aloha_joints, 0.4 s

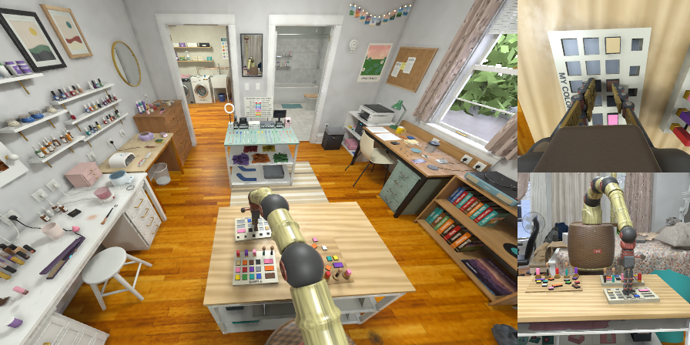R joints 0 67 18 50 0 47 97, 783 3 45, -2 0 -100, -99 12 2, 35. Torso joints 388. Base. Camera 59 170 1093, 76 -20 -61, -25 -97 0
[-0.003, 1.170, 0.311, 0.866, -0.002, 0.813, 1.694, 0.27, 0.388, 0.000, 0.000, 0.000]

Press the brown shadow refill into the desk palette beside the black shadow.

[0.002, 1.113, 0.333, 0.914, -0.006, 0.787, 1.692, 0.26, 0.387, 0.000, 0.000, 0.000]
